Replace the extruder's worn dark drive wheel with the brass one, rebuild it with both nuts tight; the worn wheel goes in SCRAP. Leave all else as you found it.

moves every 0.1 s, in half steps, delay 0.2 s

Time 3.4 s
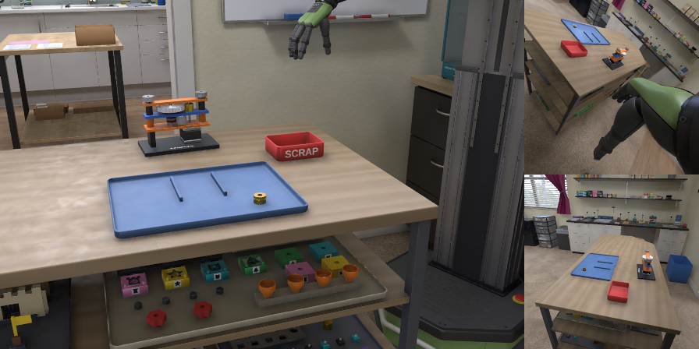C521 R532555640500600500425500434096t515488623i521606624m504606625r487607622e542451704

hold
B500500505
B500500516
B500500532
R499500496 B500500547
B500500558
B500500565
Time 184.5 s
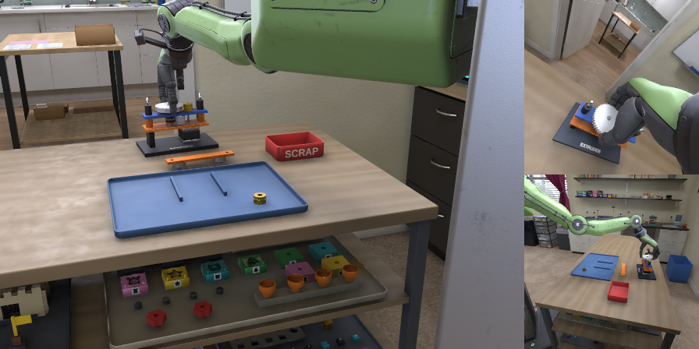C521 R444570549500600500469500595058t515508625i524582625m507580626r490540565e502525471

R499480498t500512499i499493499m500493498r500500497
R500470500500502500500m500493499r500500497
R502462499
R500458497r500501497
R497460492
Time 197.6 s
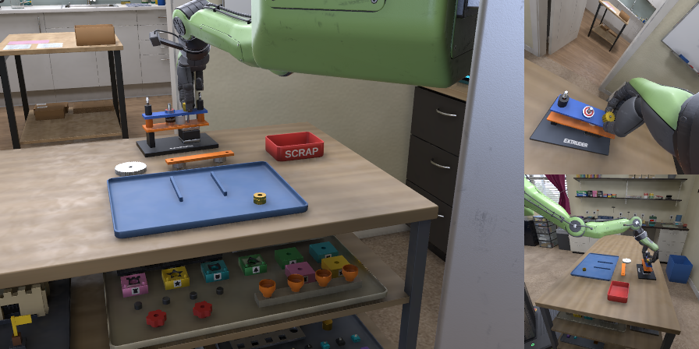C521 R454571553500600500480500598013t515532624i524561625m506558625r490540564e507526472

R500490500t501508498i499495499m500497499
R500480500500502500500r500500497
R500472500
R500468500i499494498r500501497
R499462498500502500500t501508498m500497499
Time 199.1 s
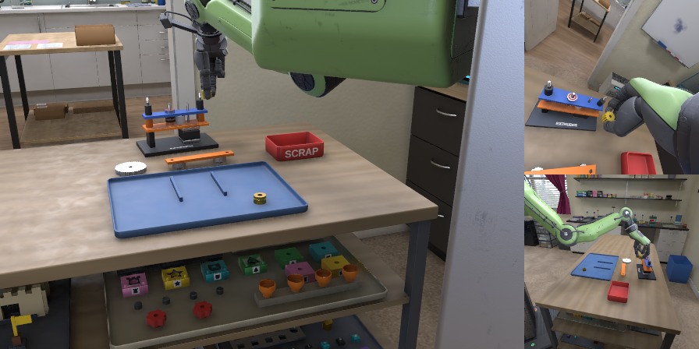C521 R470564541500600500503500600012t515532624i523561626m506557625r490543556e526538468

R558568457499516498500
R542566466
R526564478500498500500
R512558489500492500500
R503548498500490500500t501508498i499495498m500498499
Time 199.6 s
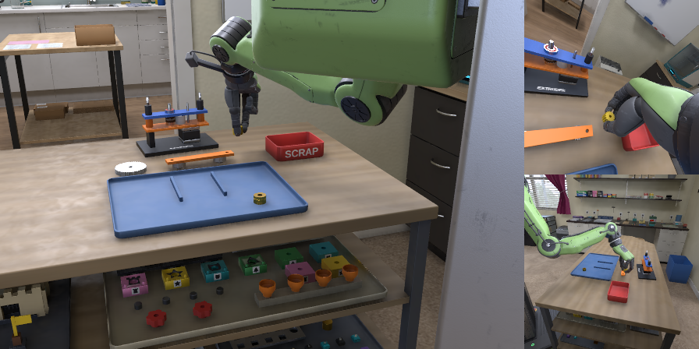C521 R485582530500600500516500599012t515532624i523561626m506557625r490543556e542546461

R498532501500492500500t500503500i500498500m500499500
R499518498t500499500i500501500m500501500
R499506498500498500500t500498500i500502500m500502500
Rt500497500i500503500m500503500
Rt500496500i500504500m500504500
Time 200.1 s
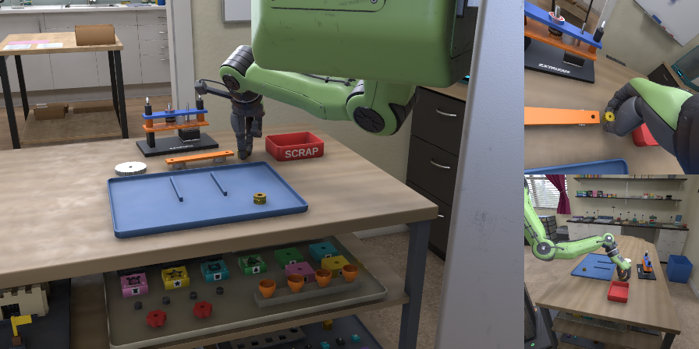C521 R486592529500600500510500600015t515531625i524562626m506558625r490543556e543547459

Rm500507500r500498504
Rt500498500r500497506
Rr500498508
R500500500
Rr500500504
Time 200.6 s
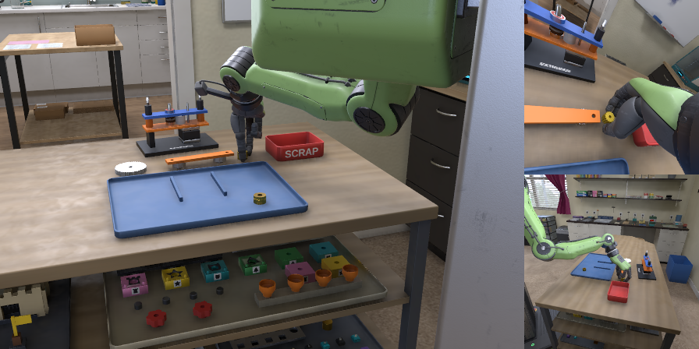C521 R486592529500600500509500600024t515527624i524567626m506565625r490541559e543547459

R500498500
R500486500500502500500r500500502
R498472501500506500500
R497454502500510500500
R493438508500512500500
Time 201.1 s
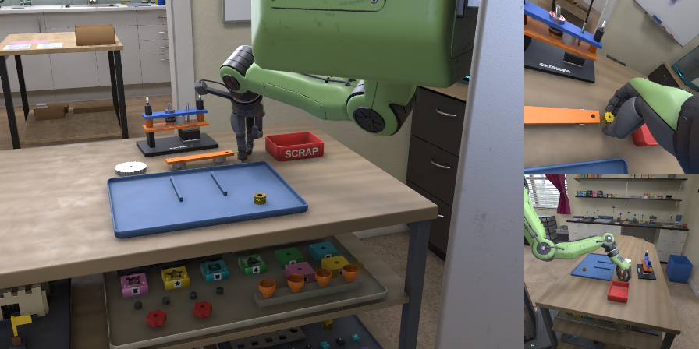C521 R486590529500600500511500599025t515527624i524567626m506566625r490540566e543547459

R476428525
R460426543499498498500
R448428554499490498500
R444430559500484500500
R442434563500480500500
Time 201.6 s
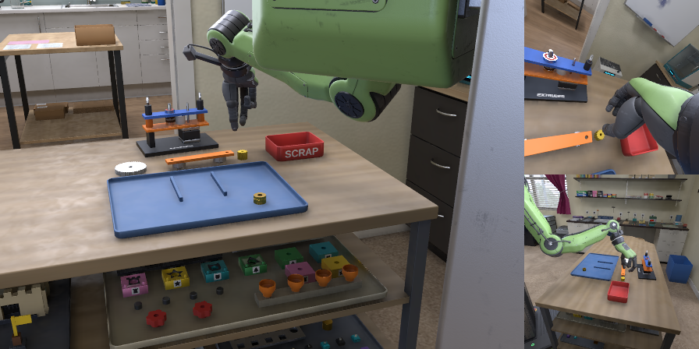C521 R481574534500600500516500599025t515527624i524567626m506566625r490540566e535542465

R442444563500478500500
R446460558501478502500
R454478549503480500500
R471498532503486500500
R485512516501492502500
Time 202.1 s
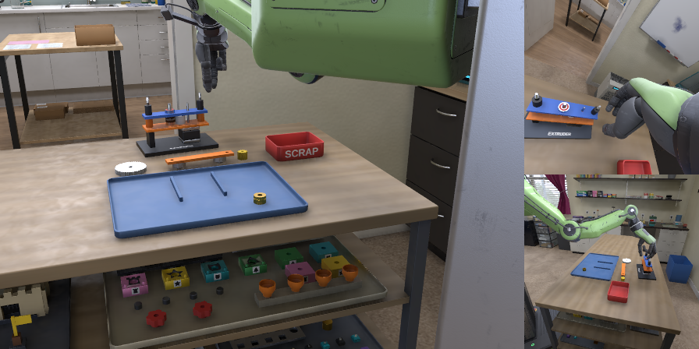C521 R465558551500600499498501600025t515527624i524567626m506566625r490540566e515528474

R495512506
hold
hold
hold
hold
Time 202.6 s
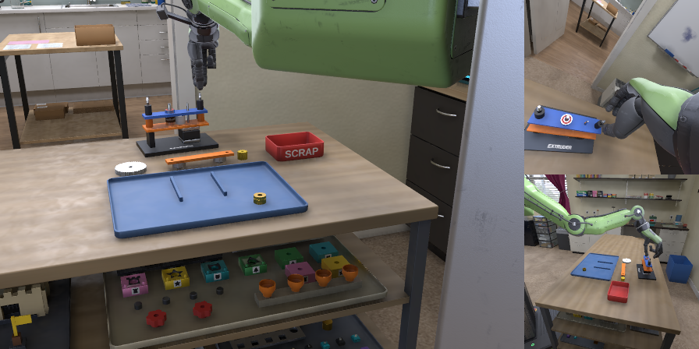C521 R461559556500600500490500600025t515527624i524567626m506566625r490540566e511524476

R500512500
R502526499500498500500
R500540497500496500500
R500546500500496500500t500505500i500495500m500497501
R500538500i500494500m500496501
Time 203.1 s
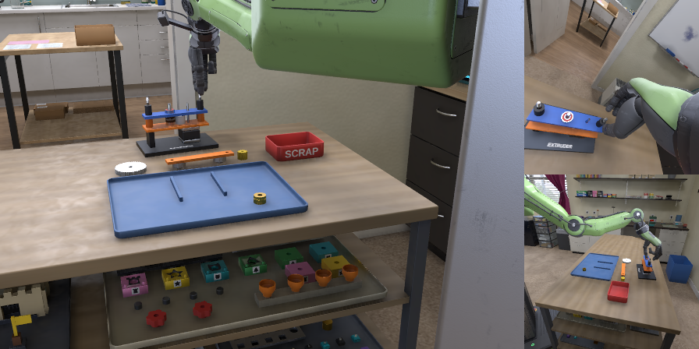C521 R461563556500600500490500599025t515527624i524567626m506566625r490540566e511525475

R499524498500498500500t500505500i500494500m500495500
R499512498t500505500i500493500m500494500
Rt500505500i500493500m500494500
Rt500505500i500493500m500495500
R500498500t501500500i500498499m500494500
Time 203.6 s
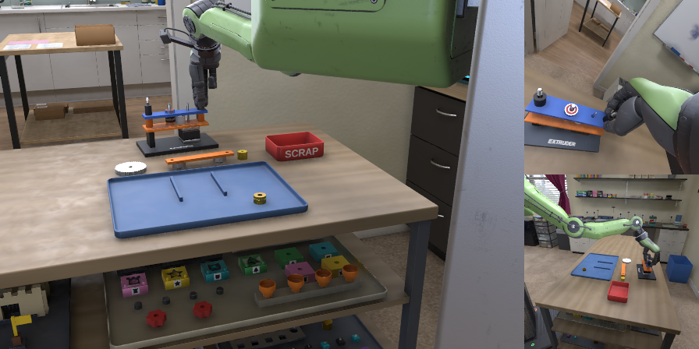C521 R461570556500600500488500599010t515533625i524558626m506559626r490540566e511527474

Rm500494500
Rt501503499i499496498m500499499
Rt500509498i499492499m500500499r500500499
Rt500513497i498491498m500499498r500500497
R500490500t501511497i498492498m500497498
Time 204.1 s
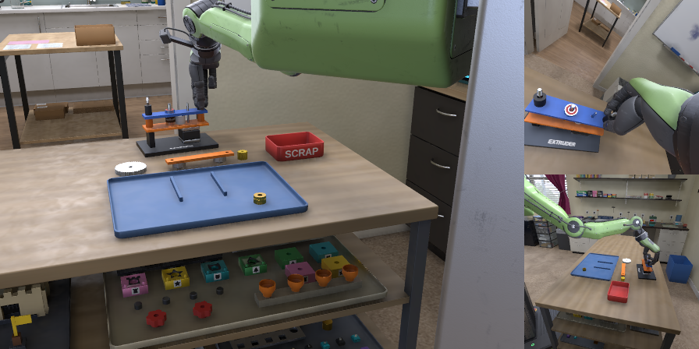C521 R461570556500600500488500599008t515533625i524557626m506554626r490540566e511527474

R500480500500502500500m500496498r500500497
R502472499r500500497
R502470499500502500500
R500470500500502500500r500500497
R500470500
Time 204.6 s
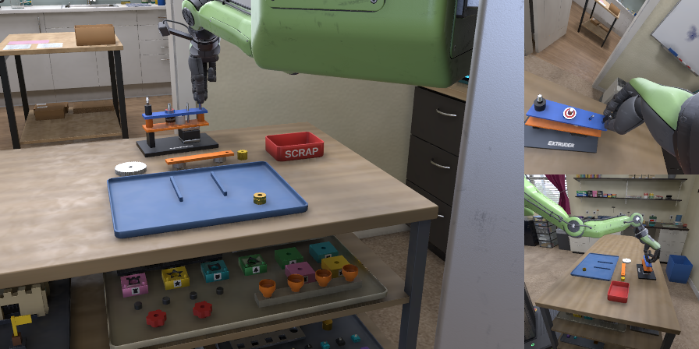C521 R461566556500600500489500599005t514535625i525556627m506555625r490540562e511526474

R502468499500502500500r500501497
R506468501500504500500
R522480503500510500500
R539492506500516500500i498492497r500501499
R559514508500522500500
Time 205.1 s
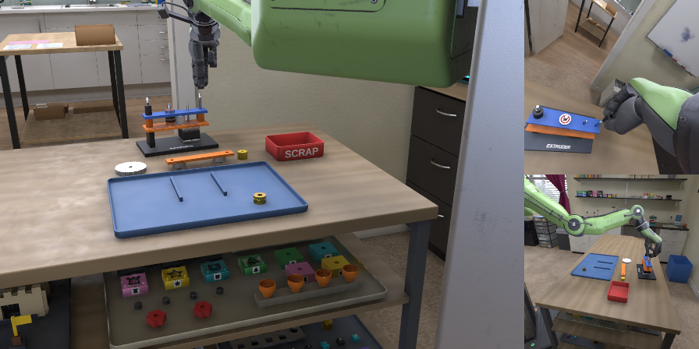C521 R462557556500600500492500600005t514535625i525556627m506554625r490541558e511524476

R574534512500528500500
R578552511500528500500
R577562512500528500500
R573568510500526500500
R570570510500522500500
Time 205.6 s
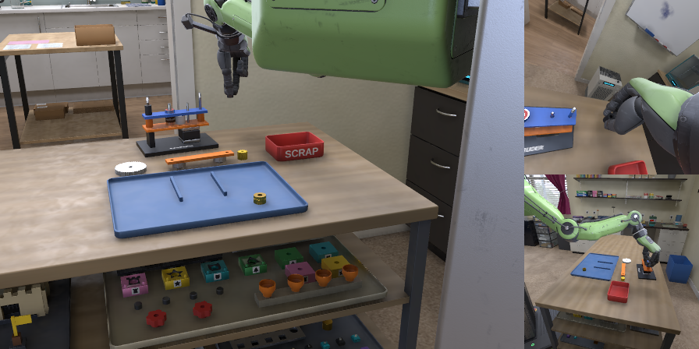C521 R482568559500600500518500598005t514535625i525555626m506554625r490542557e523528476

R555570506500512500500
R536568505500504500500t503510497r500501499
R518558501500496500500
R504546499500492500500t503508498i498495498m500498499
R500532497500494500500t501503500i499498500m500499500r500499500
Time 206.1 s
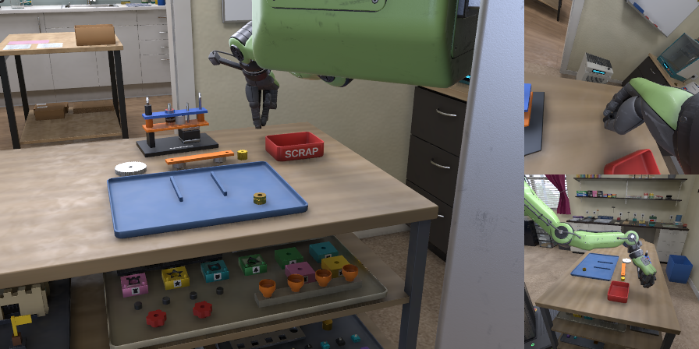C521 R494585561500600500528500596005t514535625i525555626m506554625r490543557e528531475

R502518499500496500500t499499500i500501500m500501500r500499501
R500508500t499498500i500501500m500502500
Rt500497499i500503499m500504499
Rt500496500i500504500m500505500
Rt501494500i499509499m500508500r500499504
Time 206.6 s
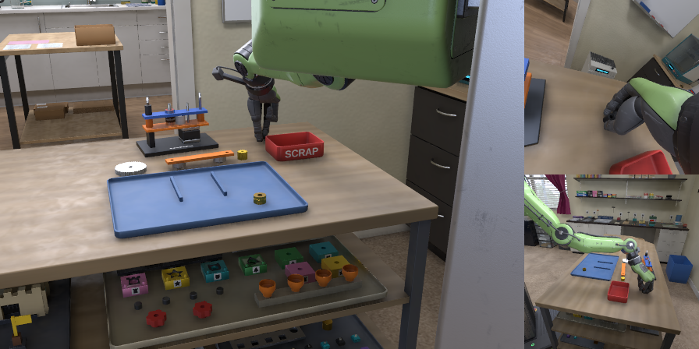C521 R494591561500600500524500597009t514532625i525557627m506556625r490542557e528532474

Rt501498500i499506499r500499505
Rr500499506
Rr500499505
Ri500499500
R500496500r500500502
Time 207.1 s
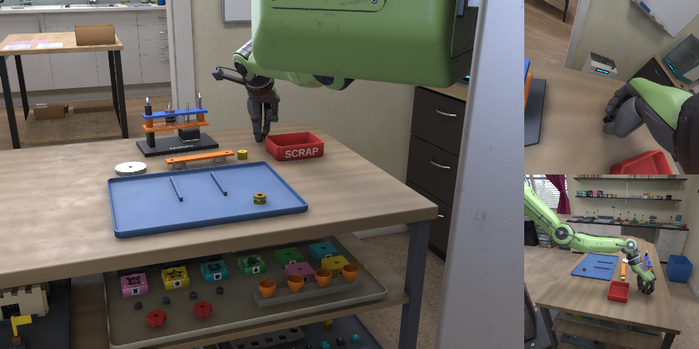C521 R494591561500600500524500597021t515529625i524565625m506564625r490540564e528532474

R500486500500502500500
R499472498500506500500r500500501
R489454496
R477440492t500498500i500503500m500502500
R453432488500492500500
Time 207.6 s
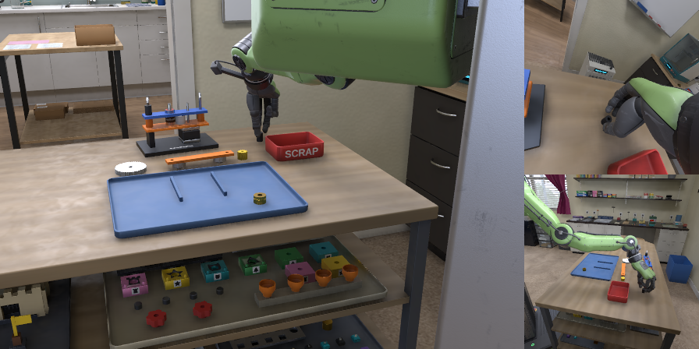C521 R494587561500600500527500596020t515529625i524564625m506564625r490540566e528532474

R434428482500482500500
R427422480500478500500
R427424480500478500500
R422442479498474501500
R415464476500468500500
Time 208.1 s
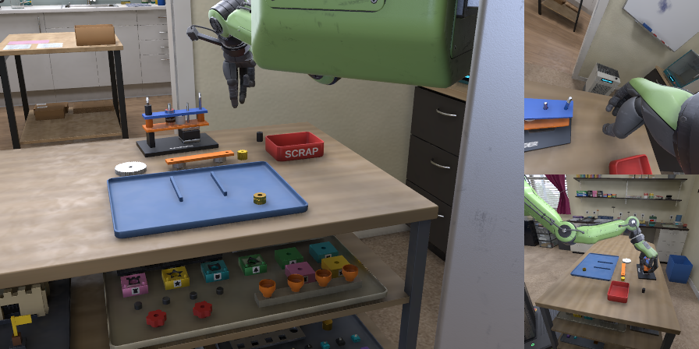C521 R477565556500600500512500599025t515527625i524567625m506566625r490540566e522529475

R408484474500464500500
R404494472500464500500
R401490472500464500500
R400482473500466500500
R406484475500468500500
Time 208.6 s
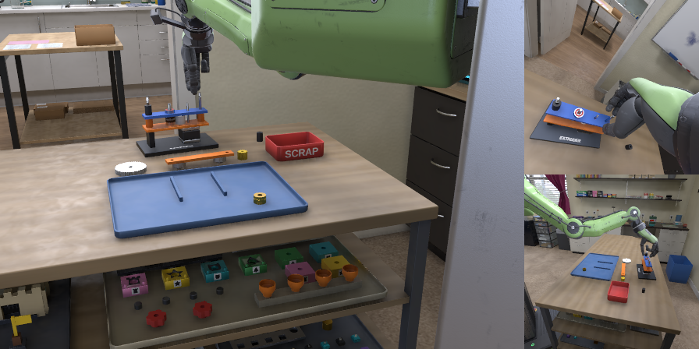C521 R452559549500600500479500598025t515527625i524567625m506566625r490540566e508527472

R418490477500474500500
R442502483500482500500
R468512491501490502500
R486510495501496502500
hold
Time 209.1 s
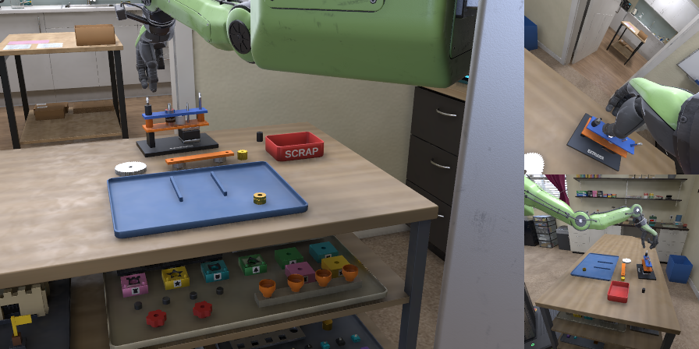C521 R434558544500600500459500591025t515527625i524567625m506566625r490540566e496521470

hold
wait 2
R498514501
R497530502499498498500
R498542501
R500546500500498500500t500505500i500496500m500496500
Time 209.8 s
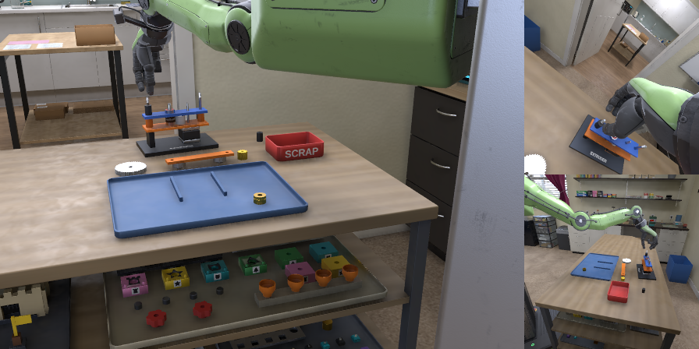C521 R433560543500600500458500591025t515527625i524567625m506566625r490540566e496521470

R500538500t500506500i500495500
R500522500t500506500i500495500m500495500
R500510500t500505500i500495500m500495500
Rt500505500i500495500m500495500
Rt500503500i500495500m500495500
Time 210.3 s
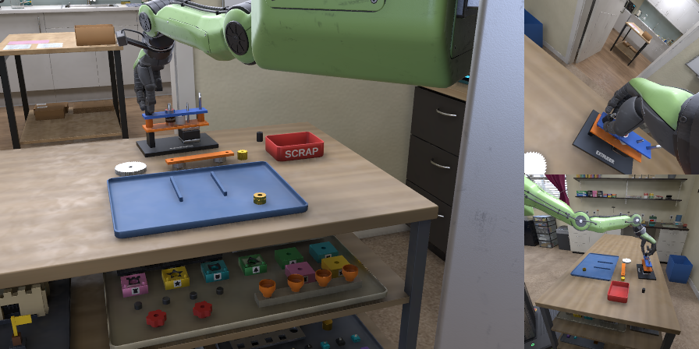C521 R433570544500600500457500590015t515532625i524562625m506562625r490540566e495522469

Rt500500499i500494500m500495500
Ri500499499m500495500
Rm500495500
Rt501504499i499497499m500500499
R500498497t501508498i499494499m500499498r500500499
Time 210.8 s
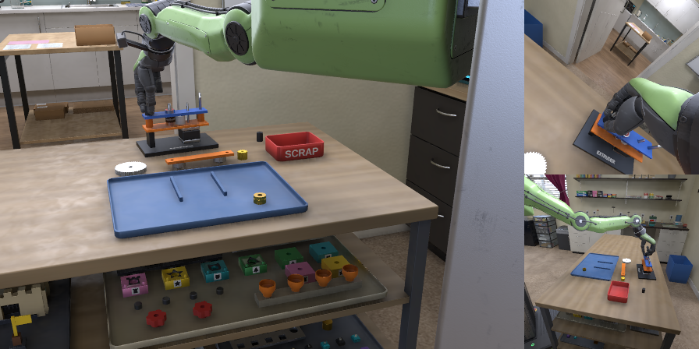C521 R433570544500600500457500590009t514532624i524557626m506555626r490540566e495522469

R499488498t501509498r500500497
R499480498i499494498m500497499
R500472500t502508498i498493498r500500497
R500470500r500500497
R500468500500502500500
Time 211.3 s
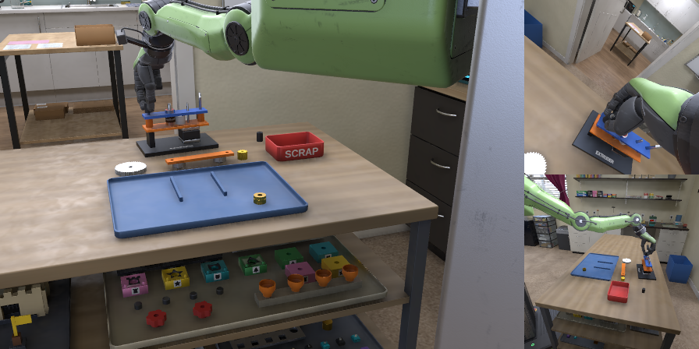C521 R433567544500600500457500590006t514534624i524557626m506554625r490540563e495522469

R499468498r500500497
R499468498
R496470495r500501497
R485480476500494500500
R471496454500488500500
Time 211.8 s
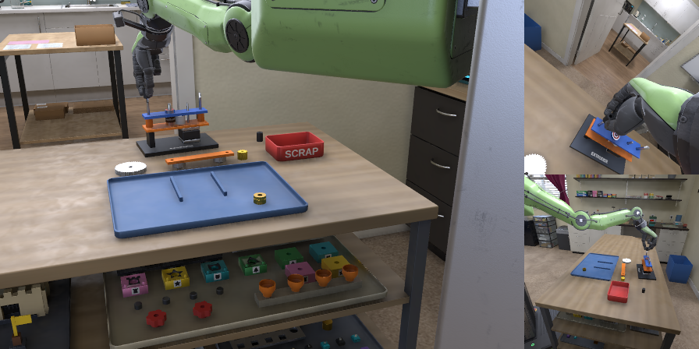C521 R433560544500600500458500591006t514534624i524557626m506554625r490540560e495520470

R459520438500484500500r500501499
R453540430500480500500
R450552427500478500500
R452558429500476500500r500501499
R454564432500476500500
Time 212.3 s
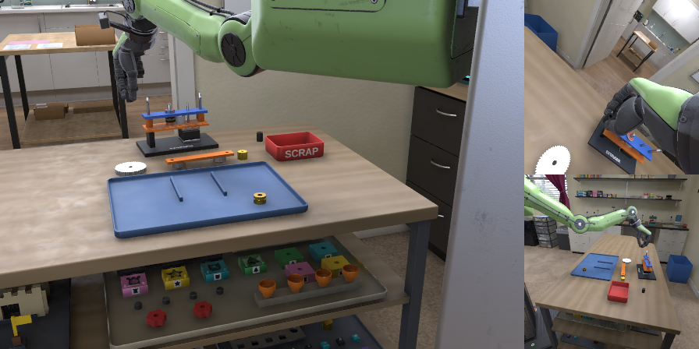C521 R423563529500600500445500584006t514534624i524557626m506554625r490542557e492529461

R458570437500478500500
R464572449500484500500
R476568465500488500500
R487558482
R495548494500498500500t502506498i499495498m500499499
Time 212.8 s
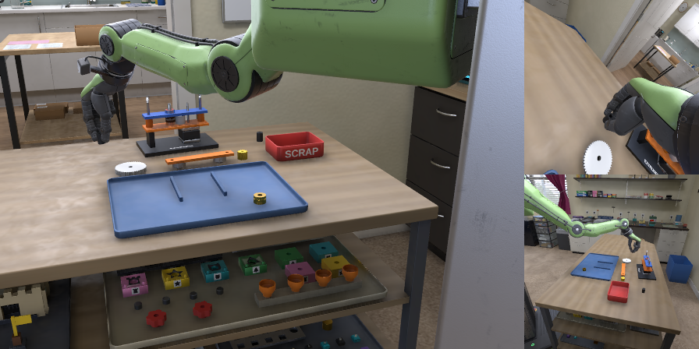C521 R413582513500600500430500572006t514534624i524557626m506554625r490543556e489534452

R499530498t501502500i500498500m500499500
R500516500t500499500i500501500m500501500
R500508500t500498500i500502500m500502500
R500502500500500500500t500497500i499503500m500504500
Rt500496500i500504500m500505500
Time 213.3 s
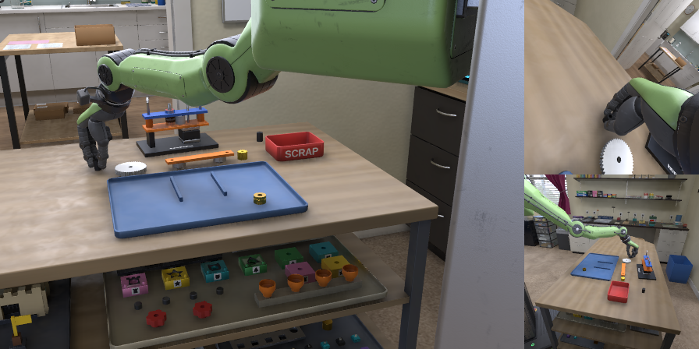C521 R412591512500600500429500570008t514533624i524558626m506554625r490543556e488533452

Rt501496500i500506499m500508500r500498504
Rt501499500r500499505
Rm500504501r500499505
Ri500501500m500502501r500499506
hold
